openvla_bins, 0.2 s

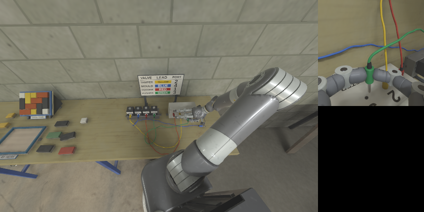R 237 116 897, -54 48 69, -84 -37 -40, 8, tips 0 -19 156, 30 126 155, 0 12 159, -30 125 157. Base. Camera 834, 0 -66 -75

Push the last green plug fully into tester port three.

130 127 139 128 128 129 0 128 128 128 128 128 128 128 128 128 128 128 128 128 128 128
